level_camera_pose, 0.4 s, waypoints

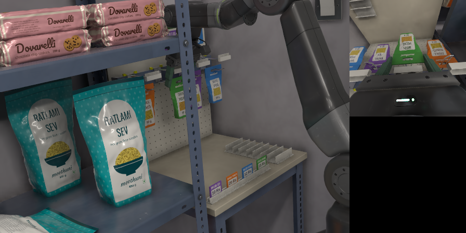R -13 252 1329, -27 92 27, -72 0 -70, 83. Base. Camera 547, -3 27 96, 99 10 0
R497563582473592527428500430083 B500500500

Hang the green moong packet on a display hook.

R491564588473592527428500430082
